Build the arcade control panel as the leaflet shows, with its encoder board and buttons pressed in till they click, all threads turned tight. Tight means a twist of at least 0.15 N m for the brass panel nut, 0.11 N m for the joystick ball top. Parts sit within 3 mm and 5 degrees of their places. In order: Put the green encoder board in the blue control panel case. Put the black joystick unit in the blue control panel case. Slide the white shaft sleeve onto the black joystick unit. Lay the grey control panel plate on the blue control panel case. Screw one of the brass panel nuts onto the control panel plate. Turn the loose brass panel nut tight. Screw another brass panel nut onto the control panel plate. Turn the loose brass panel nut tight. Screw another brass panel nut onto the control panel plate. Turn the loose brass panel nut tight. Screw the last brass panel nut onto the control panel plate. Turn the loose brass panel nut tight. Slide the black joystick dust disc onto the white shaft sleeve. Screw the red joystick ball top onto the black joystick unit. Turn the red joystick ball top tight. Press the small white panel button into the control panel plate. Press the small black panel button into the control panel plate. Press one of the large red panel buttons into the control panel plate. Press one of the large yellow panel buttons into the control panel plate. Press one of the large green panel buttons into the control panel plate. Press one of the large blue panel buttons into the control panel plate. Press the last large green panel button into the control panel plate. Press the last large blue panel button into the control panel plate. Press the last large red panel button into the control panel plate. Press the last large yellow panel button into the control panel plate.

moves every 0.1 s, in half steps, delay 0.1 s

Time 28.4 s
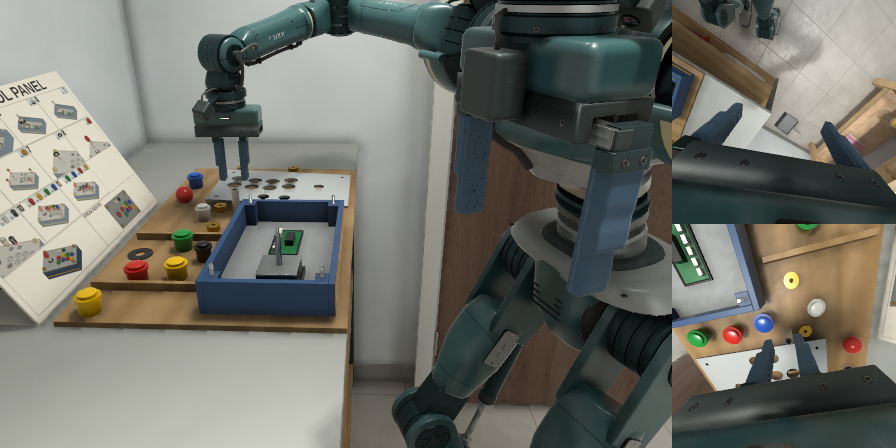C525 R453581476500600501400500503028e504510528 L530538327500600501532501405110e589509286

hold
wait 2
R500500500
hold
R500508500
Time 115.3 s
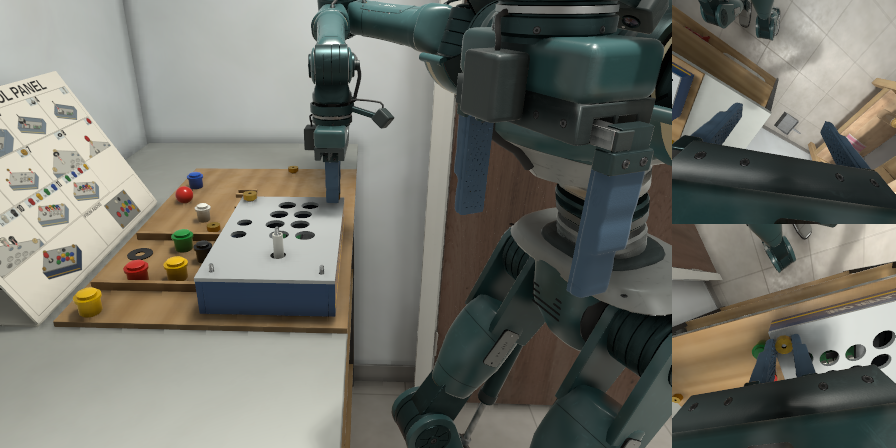C525 R499582454500600500471500404022e503512528 L530538327500600501532501405110e588509286

R500500500500606500500e500498500
R500500500500606500500
R500500500500608500500
R500500500500606500500
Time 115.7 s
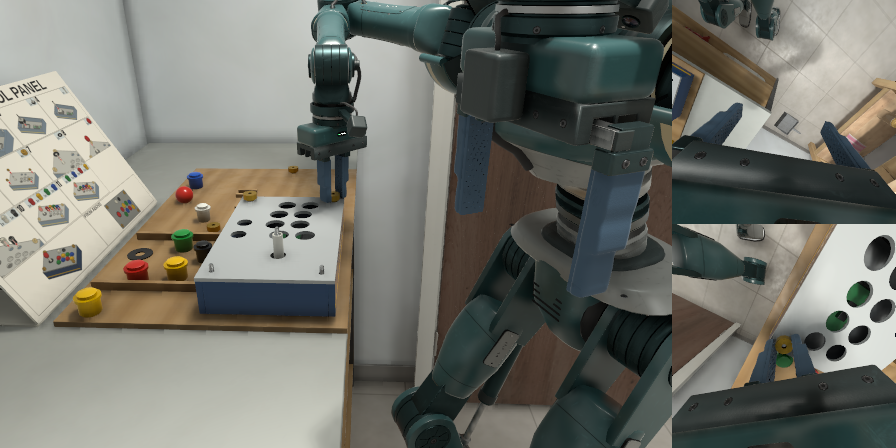C525 R499582454500600500412500453022e503512528 L530538327500600501532501405110e588509286

R500500500500606500500e500500500
R500500500500606500500
R500500500500608500500
R500502500500606500500e500502500
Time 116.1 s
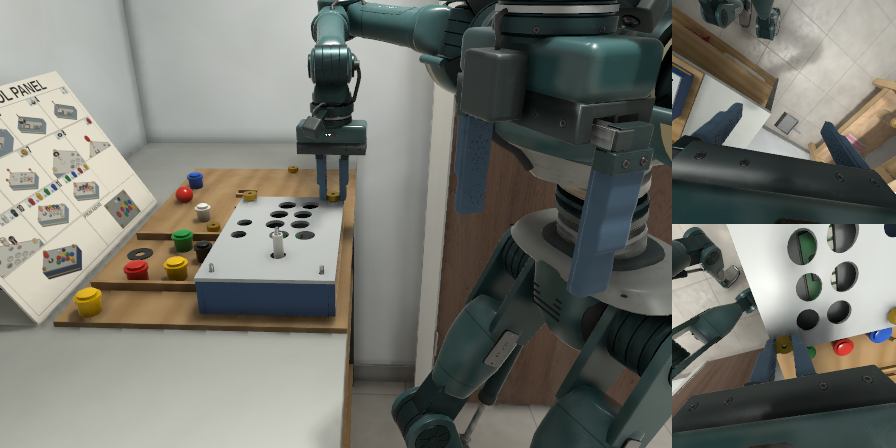C525 R499582454500600500405500530022e503513528 L530538327500600501532501405110e588509286

R500502500500606500500
R500502500500608500500
R500502500500608500500e499498502
R502502501500606500500
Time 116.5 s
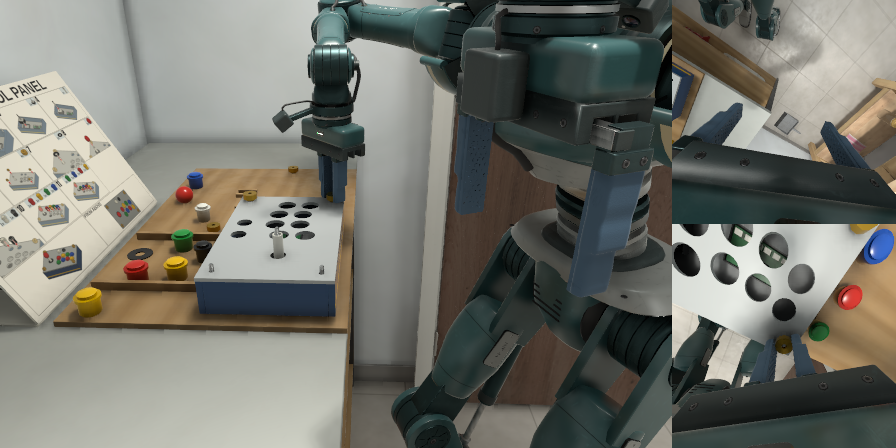C525 R499582454500600500454500589022e503513528 L530538327500600501532501405110e588509286

R502502501500598500500
R500500500500562500500
R500500500500524500500
hold
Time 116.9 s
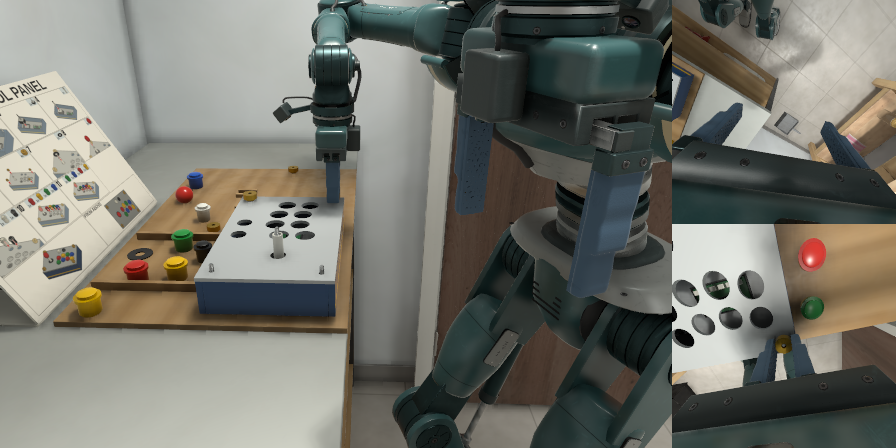C525 R499583454500600500509500600021e503514528 L530538327500600501532501405110e589509286

hold
R500500500500534500500
R500500500500562500500
R500500500500548500500e501496503
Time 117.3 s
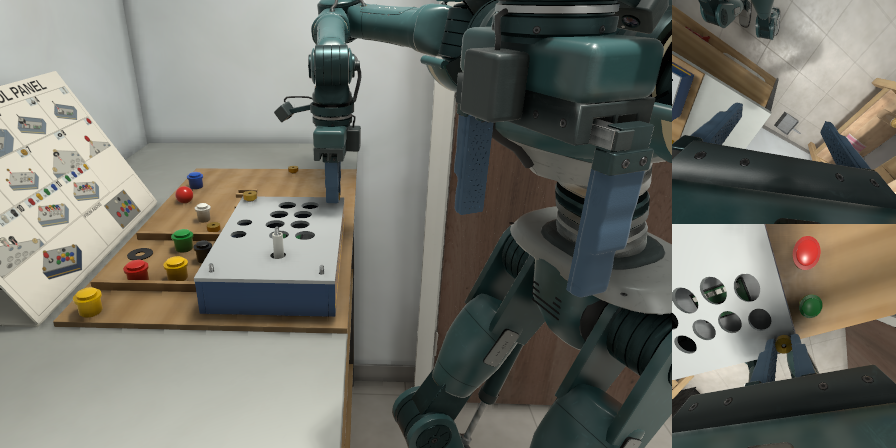C525 R499583454500600500525500597021e503514528 L530538327500600501532501405110e589509286

R500500500500520500500
hold
hold
R500500500500504500510
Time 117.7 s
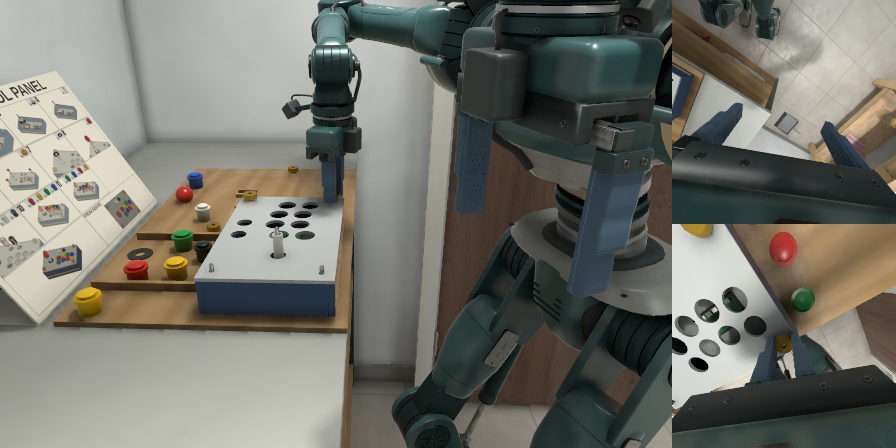C525 R499583454500600500537500593021e503513528 L530538327500600501532501405110e588509286

R500500500500502500508
R500500500500502500500
hold
hold
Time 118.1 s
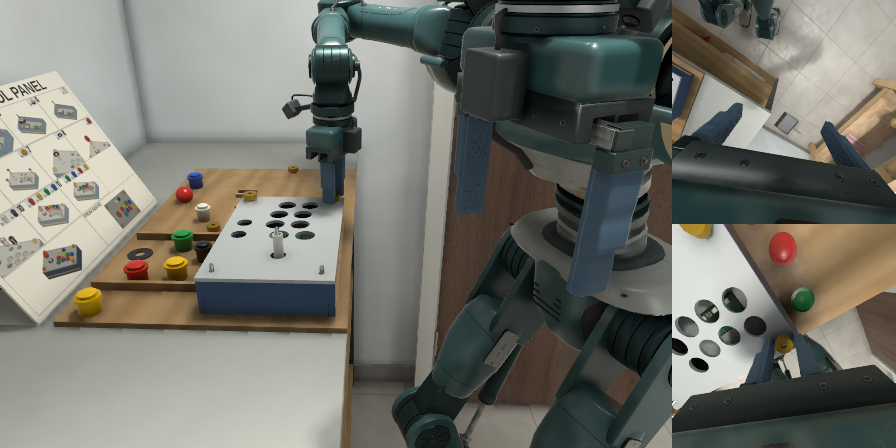C525 R499583454500600500538500592029e503513528 L530538327500600501532501405110e588509286

hold
R500488500
R497476505500496500505
R492472527500476500500
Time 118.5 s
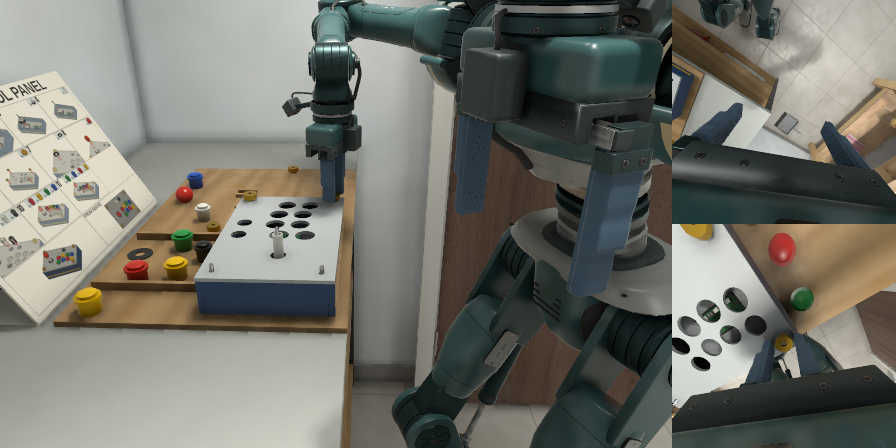C525 R499580455500600500538500593034e504513529 L530538327500600501532501405110e588509286

R484472550500454500500
R480486568500438500500
R476500575500430500500
R477512578500426500500
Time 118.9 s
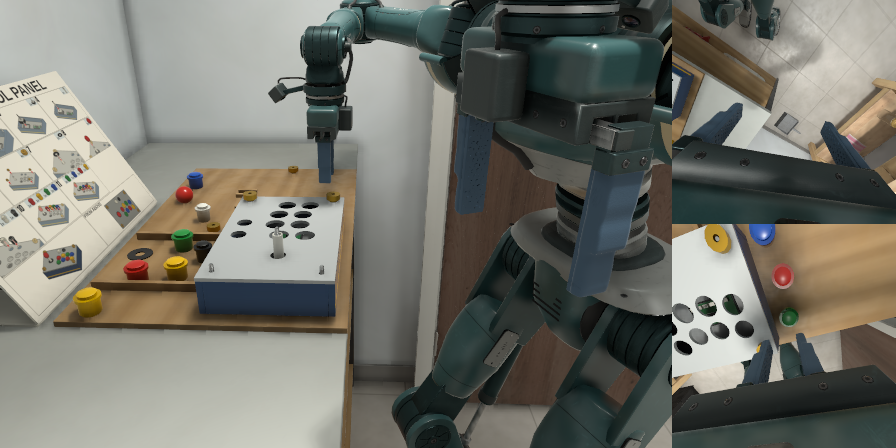C525 R495577468500600500497500600034e519516539 L530538327500600501532501405110e588509286

R477514580500424500500
R477514580500424500500
R477516580502424501500
R477516580502424501500e560520517
